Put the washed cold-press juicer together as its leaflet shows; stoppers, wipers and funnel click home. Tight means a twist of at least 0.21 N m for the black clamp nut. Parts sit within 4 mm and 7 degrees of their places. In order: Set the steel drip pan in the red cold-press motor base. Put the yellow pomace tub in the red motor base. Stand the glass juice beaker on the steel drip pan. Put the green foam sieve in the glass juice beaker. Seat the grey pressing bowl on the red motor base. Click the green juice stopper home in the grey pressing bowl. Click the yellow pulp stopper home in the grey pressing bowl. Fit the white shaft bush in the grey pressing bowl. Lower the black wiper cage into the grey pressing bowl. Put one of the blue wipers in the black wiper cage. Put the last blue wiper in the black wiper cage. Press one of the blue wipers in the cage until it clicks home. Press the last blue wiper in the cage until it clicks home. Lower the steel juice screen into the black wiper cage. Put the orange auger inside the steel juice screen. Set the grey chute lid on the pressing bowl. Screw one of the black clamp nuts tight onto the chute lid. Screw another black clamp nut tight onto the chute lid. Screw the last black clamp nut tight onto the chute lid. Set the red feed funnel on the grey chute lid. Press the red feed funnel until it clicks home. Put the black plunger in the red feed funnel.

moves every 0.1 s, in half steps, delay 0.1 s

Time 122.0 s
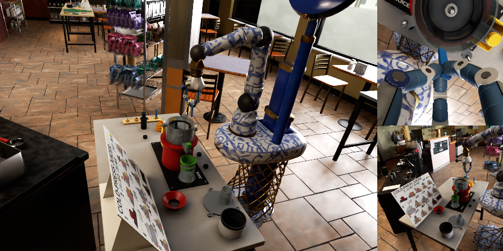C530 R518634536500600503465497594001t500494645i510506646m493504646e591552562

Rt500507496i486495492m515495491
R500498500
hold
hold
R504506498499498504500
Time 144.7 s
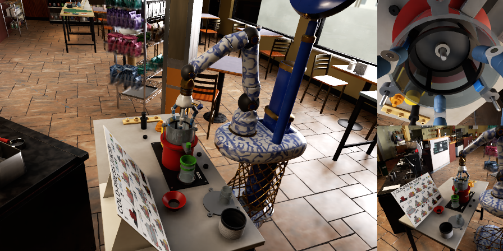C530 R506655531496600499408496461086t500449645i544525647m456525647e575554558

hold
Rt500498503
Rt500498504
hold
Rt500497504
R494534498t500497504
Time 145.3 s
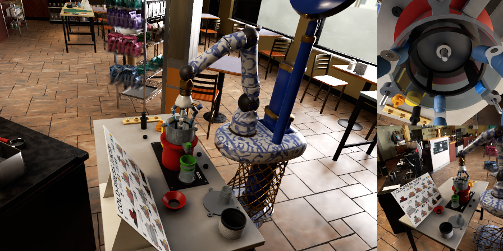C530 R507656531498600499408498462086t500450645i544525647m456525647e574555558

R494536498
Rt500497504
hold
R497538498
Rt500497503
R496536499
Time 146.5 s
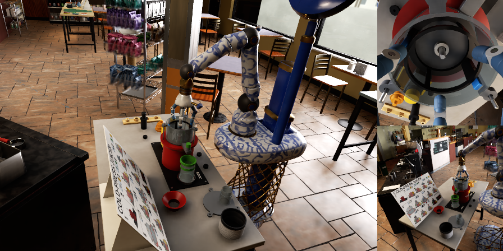C530 R506654531496600498408496461088t500447649i544525647m456525647e575554558

R496476499499526502500t500501499
R494488498500544497500t500503498
R494496498499554494500
R492498497500558493500
R492500497503560492500
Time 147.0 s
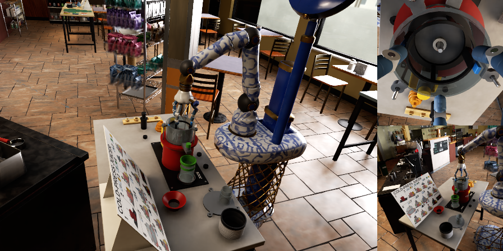C530 R505650530497600499400497496086t500448647i544525647m456525647e575554558

R492500497503560492500
R492500497504558495500
R493502500504556495500
R494502498504544495500
R497500498502532497500
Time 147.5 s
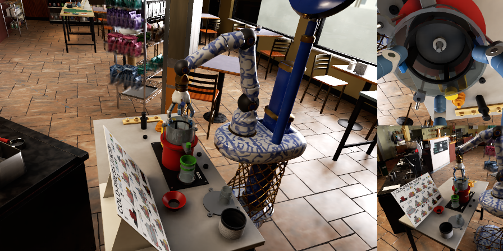C530 R503650530504600501413502549086t500449647i544525647m456525647e570556556

R498500499501522498500
R497500500501516498500
hold
hold
hold
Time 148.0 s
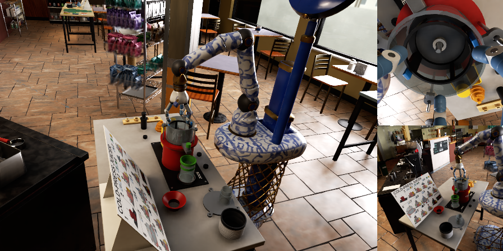C530 R502650529506600502422503562086t500449647i544525647m456525647e569556556

R500512500500500500500
R500520500500502500500
R500520500
R500518500
R500522500
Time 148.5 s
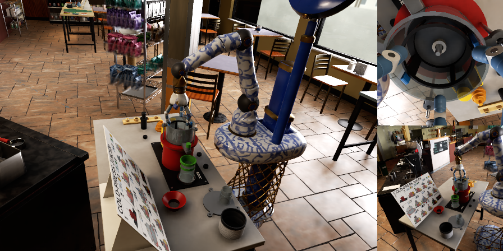C530 R502653529506600502422503563086t500449647i544525647m456525647e567556555

R502526501
R503532502i502501501
R504536501
R506536502
R506536502i503502505
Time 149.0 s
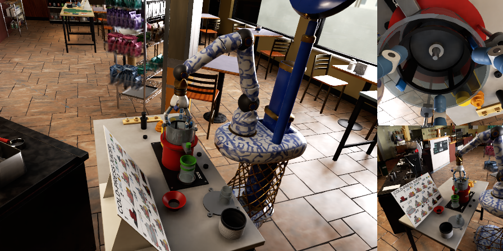C530 R502655529501600500422501563085t500449647i543525643m456525647e568556555

Ri503502506
R503534502i504502507
Ri504502508
hold
R504532501507500483500i505503508
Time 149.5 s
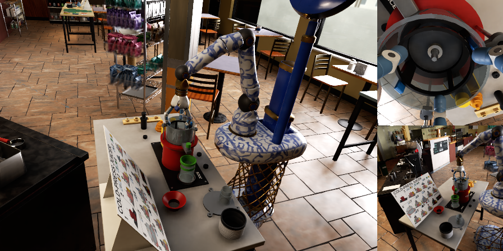C530 R502656529498600499422499563086t500449647i543525643m456525647e569556556

R504526501
R504516501i506504507
R502510501
R500502500i505503503
R500488500
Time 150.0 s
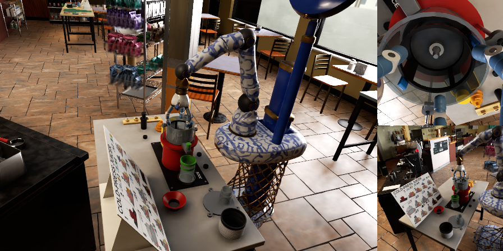C530 R502653530500600500422500563087t500449647i545526650m456525647e570556556

R500474500i505503500
R500466500i499500497
R502466501i496498496
R500480500
hold
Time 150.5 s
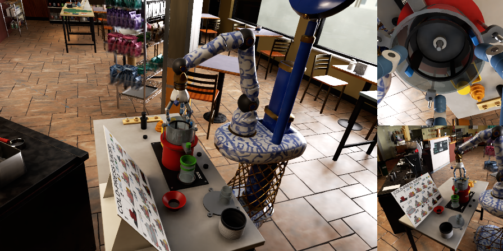C530 R503646530505600502422503563087t500449647i545526648m456525647e570556556

hold
hold
R509492484t500494500i505503500m495503500
R521484464500498500500t500488500i510506500m490506500
R533480440500496500500t500484500i514508500m486508500
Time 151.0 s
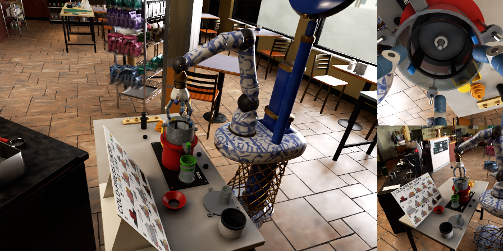C530 R503645528506600502422503563089t500448647i545526647m455526647e571556556

R543482423499496502500
R549492412499494502500
R553504410499494502500i502501499
R551516409497494500500
R551526409497492500500
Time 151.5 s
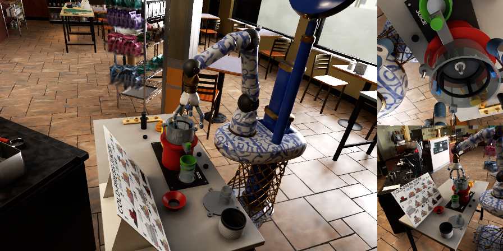C530 R517643505504600502419502559120t500432647i559534647m441534647e574555551

R549534412497492500500
R549540415497492500500e474512471
R548544416497492500500
R547548418497492500500
R547550418499492502500
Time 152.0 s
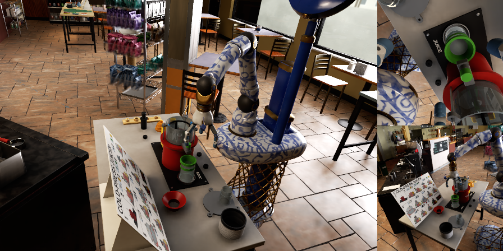C530 R529652483503600502415502553120t500432647i559534646m441534647e569558544

R543550420498492503500
R543554420496492502500
R545554421497492500500
R545556421497492500500
R543556423496494502500
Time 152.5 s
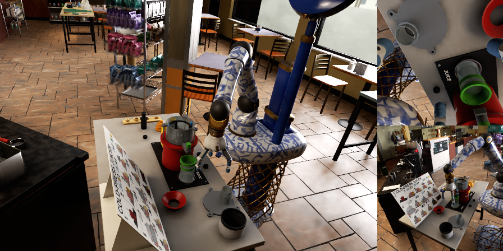C530 R542667461502600501411501546120t500432647i559534646m441534647e563566528

R543554423498494503500
R543554420499494502500
R545552417497494500500
R544550418496494502500
R543544423496494502500
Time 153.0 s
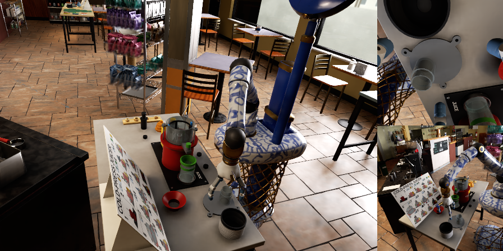C530 R554682438501600501409500541120t500432647i559534646m441534647e563579509

R539536429
R527524446499498502500e511546461
R517514463499498502500
R507506483
hold
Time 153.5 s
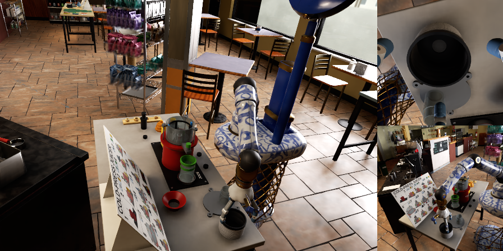C530 R564690422499600500407499538120t500432647i559534646m441534647e566593495

hold
hold
R499518512
R496536522
R496542519
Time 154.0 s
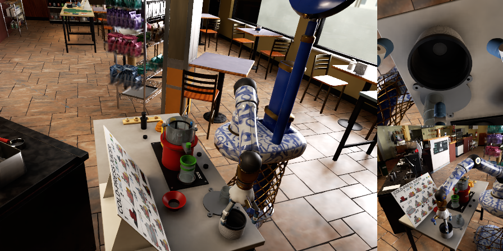C530 R564692422499600499407500538120t500432647i559534646m441534647e566593495

R497538510
R499524504
hold
hold
hold
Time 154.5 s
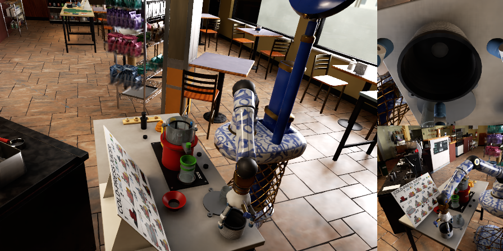C530 R564700425499600499407500538120t500432647i559534646m441534647e566595494

Rt500507499i495497500m503498499
hold
Rt500505500i495497500m503498500
Ri495497500m505498500
Ri495497500m505497500
Rt500501500i495497500
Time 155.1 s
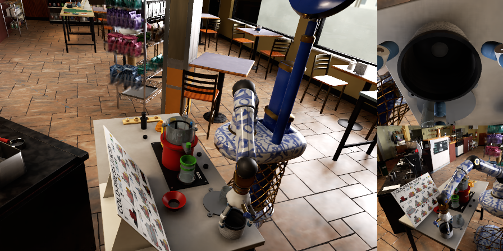C530 R564700425499600499407500538107t500438647i552530646m446531647e566595494

Rt500503500i495497500m505497500
Rt500504500i495497500m505497500
Rt500504500i499500500m505497500
Rt500504500m501500500
Rt500502500i495497500m504498500
Rt500506500i488493500m510494500
Rt500510500i483490499m516490499
Rt500511500m516491499
